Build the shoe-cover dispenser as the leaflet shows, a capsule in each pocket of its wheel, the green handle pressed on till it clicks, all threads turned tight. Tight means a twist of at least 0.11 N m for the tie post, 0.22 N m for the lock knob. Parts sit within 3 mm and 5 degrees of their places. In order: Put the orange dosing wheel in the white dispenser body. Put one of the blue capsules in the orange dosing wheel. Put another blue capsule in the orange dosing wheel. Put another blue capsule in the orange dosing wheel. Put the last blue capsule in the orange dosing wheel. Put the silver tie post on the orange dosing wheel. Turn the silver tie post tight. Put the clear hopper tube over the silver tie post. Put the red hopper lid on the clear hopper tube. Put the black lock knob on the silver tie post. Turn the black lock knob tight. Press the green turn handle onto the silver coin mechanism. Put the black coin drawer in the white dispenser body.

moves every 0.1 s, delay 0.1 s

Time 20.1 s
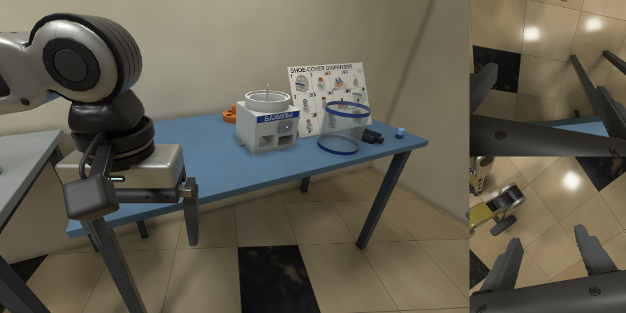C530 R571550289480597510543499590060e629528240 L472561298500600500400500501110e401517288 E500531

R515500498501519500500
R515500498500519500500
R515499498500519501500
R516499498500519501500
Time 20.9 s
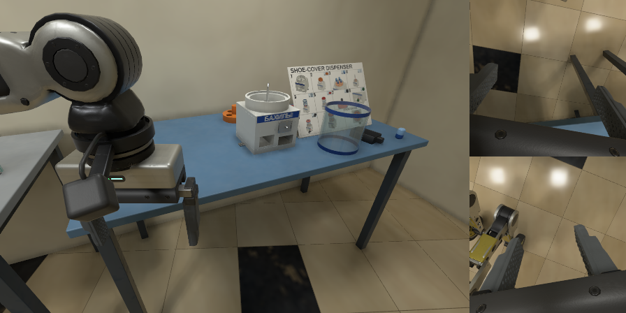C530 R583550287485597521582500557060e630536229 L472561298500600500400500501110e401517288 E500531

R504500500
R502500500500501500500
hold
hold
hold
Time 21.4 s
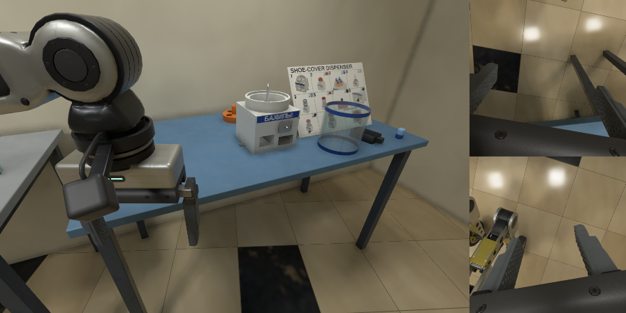C530 R585550287486597522585500553060e630537228 L472561298500600500400500501110e401517288 E500531

L501500503501500499500
L504499509503501497500
L508498517505502495500
L512496526509503492500e499498498
L515493535513505490500e498496497
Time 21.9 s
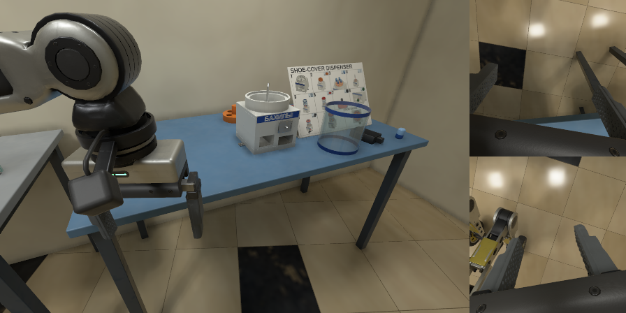C530 R585550287486597522585500553060e630537228 L474560302504600504400504502110e401518288 E500531

L516488545517506489500e498497497
L515484555521508489500e497498497
L513477563525509490500e497498497
L509468570531511491500e496497496
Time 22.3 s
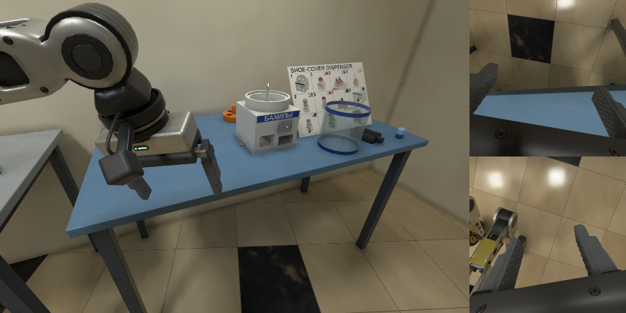C530 R585550287486597522585500553060e630537229 L481555324523593529403518516110e400516287 E500531

L504460574536512494500e495498495
L497451576540513498500e495498495
L490442575544514504500e495498495
L483434570548513510500e495497495
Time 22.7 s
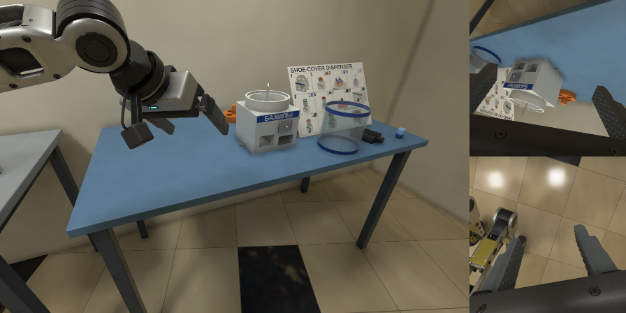C530 R585550287486597522585500553060e630537229 L482537355537566566410509542110e399515285 E500531

L477429561550512517500e495498495
L472427551551511523500e494498494
L470428540552509529500e494498494
L470433528551507535500
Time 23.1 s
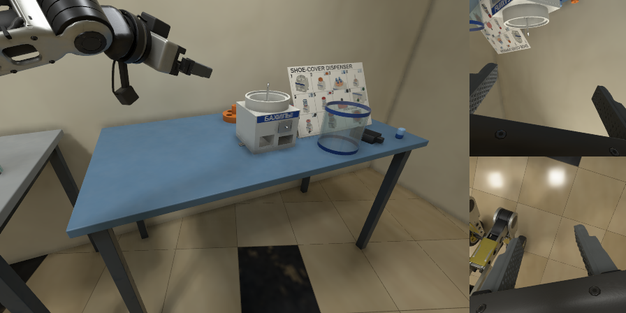C530 R585550287486597522585500553060e630537228 L474511377540524588421461547110e398514284 E500531

L473441517549505540500
L475451509547503544500
L478463503544501546500
L480477499540500547500
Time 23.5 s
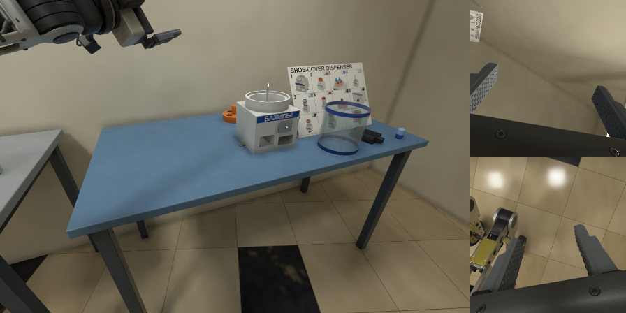C530 R585550287486597522585500553060e630537228 L461484386549481585473404494110e395513281 E500531

L482490497535500548500
L482501496531500547500
L482510496527500545500
L481518498523500543500
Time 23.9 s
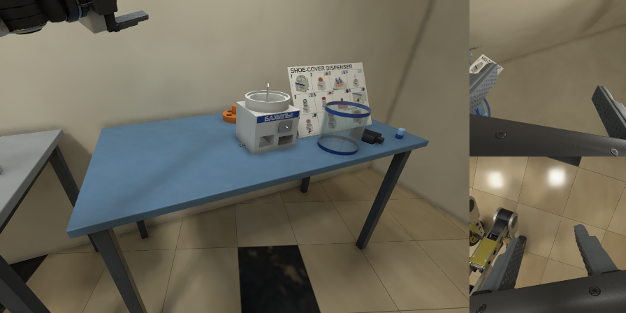C530 R585550287486597522585500553060e630537228 L454481385564480574536423447110e393512279 E500531

L479522499519501540500
L478524499514501536500
L478524498511501532500
L480522498508502527500
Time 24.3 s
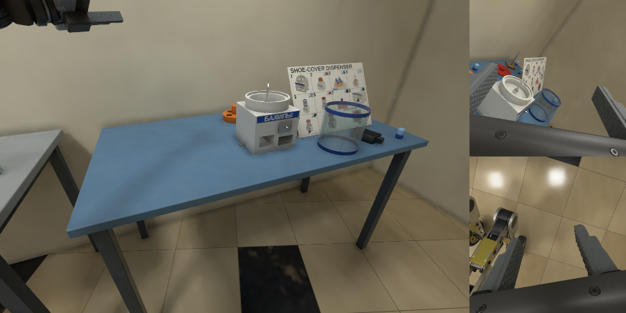C530 R585550287486597522585500553060e630537228 L445491384571500570567470432110e392512277 E500531

L482519499506502522500
L485516499504501517500
L489511499502501511500
L494506499501501506500
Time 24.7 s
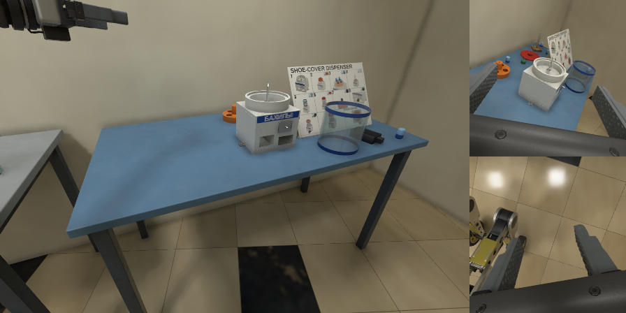C530 R585550287486597522585500553060e630537228 L437499384570515570571497429110e392512277 E500531

hold
hold
hold
R500498500 L500497500
R500491500e500493501 L500490500e501490500
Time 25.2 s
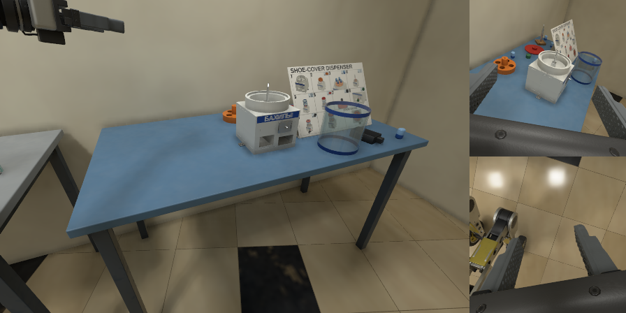C530 R585550287486597522585500553060e630537228 L436500383570517569570500429110e392511277 E500531

R500482500e500485501 L500482500e501482500
R500475499e500479502 L501475500e501477500
R500474499e500477502 L500475500e501476501
R500476500e500477500 L500477500e500477500
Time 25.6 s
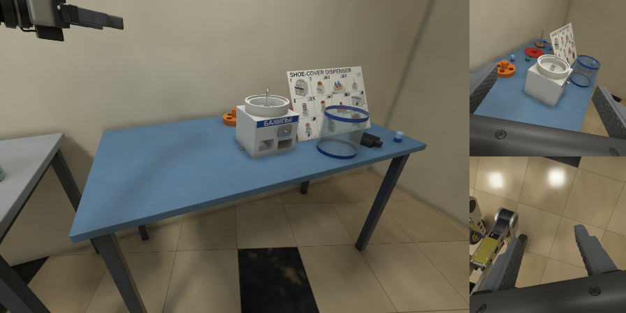C530 R585549286486597522585500553060e630537229 L436498383570517569570500429110e392511277 E500531

R500478500e500477499 L500478500e500478500
R500479500e500478499 L500479500e500478500
R500483500e500481498 L500482500e499480499
R500491500e500487497 L500490500e498487499
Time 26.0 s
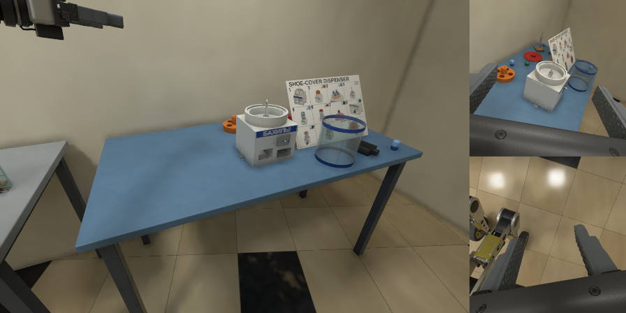C530 R585548286486597522585500553060e630537229 L436498383570517569570500429110e392510277 E500531

hold
hold
hold
L500499500
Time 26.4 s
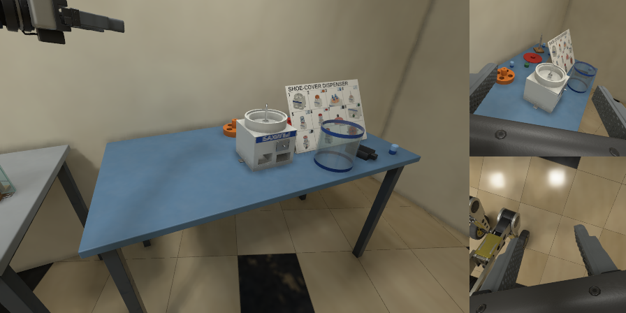C530 R585550286486597522585500553060e630537228 L436499383570517569570500429110e392511277 E500531

R500499500
B496500494
B486500480
L501499499 B474501463
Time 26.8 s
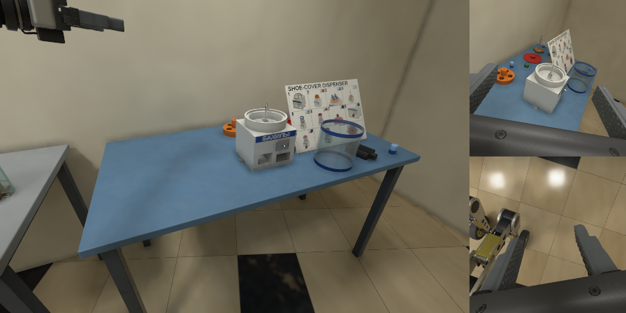C531 R585550286487597522585500553060e630537228 L436499383570517569570500429110e392511276 E500531

L502498498 B463502448
L502498499 B456502438
R501500499500501500500 B453503432
R501500499 L501499500 B454503433
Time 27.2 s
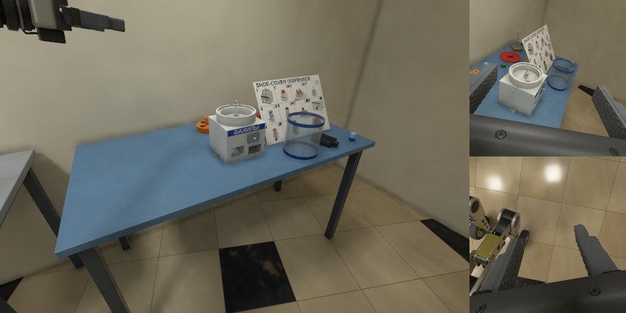C530 R585550286486597522585500553060e630537228 L437499384570517569570500429110e392511277 E500531

B458503439
B465502450
L499501500 B476501464
R499500501 L498501500 B488500482
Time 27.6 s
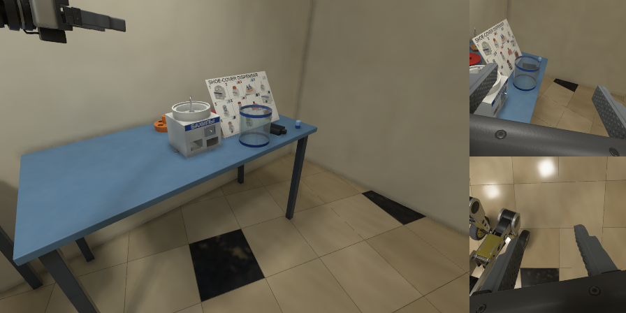C530 R585550286486597522585500552060e630538226 L437499384570517569570500429110e393511278 E500530

R499500502 B501500492
R499500502500499500500 L497501501 B513500488
L499501501 B524499475
L502501502 B533499462
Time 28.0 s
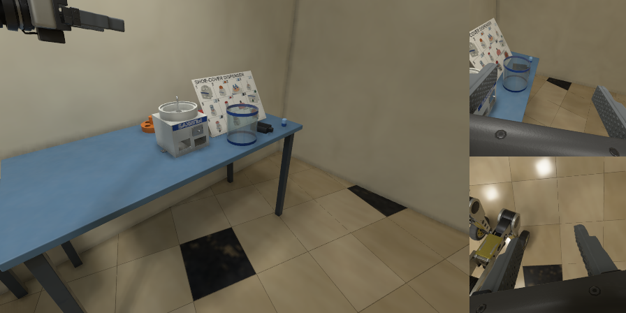C530 R585550286486597522585500553060e631537229 L436499383570517569570500429110e393511280 E500530

L503501502 B542498452
B551498443
L501501502 B558497435
R501501500 B563496428
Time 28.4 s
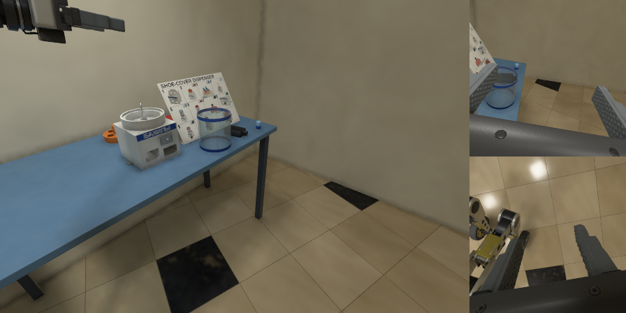C530 R585550286486597522585500553060e631538228 L437499384570517569570500429110e394511283 E500530

R501500499500501500500 B566495424
L502499500 B568495422
B568495422
B567495424
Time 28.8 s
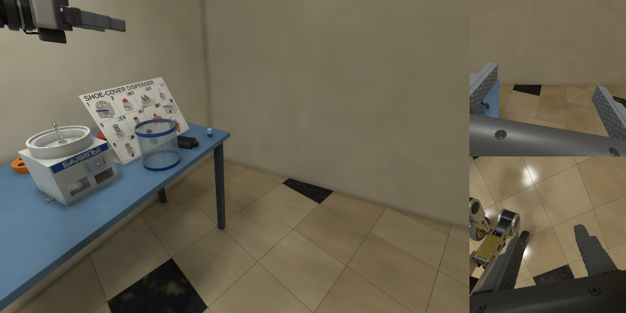C530 R585550286487596523586500552060e630538228 L437499384570517569570500429110e392511277 E500531

B564495428
B559496434
R500500500 B552497441
B544498450
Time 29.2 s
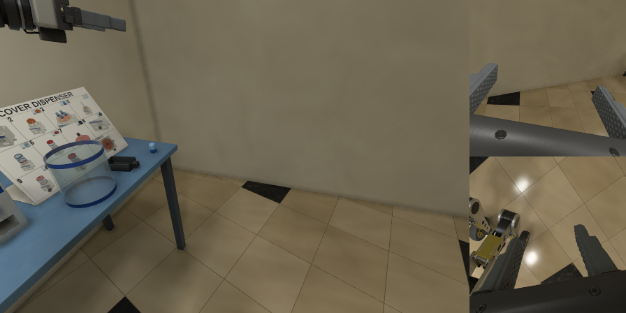C531 R585550286486597522586500552060e630538228 L437499384570517569570500429110e392511277 E500531

L499499498 B535499460
R500500500 B525499471
L498499498 B514499483
R499500500500499500500 L498499498 B506500495
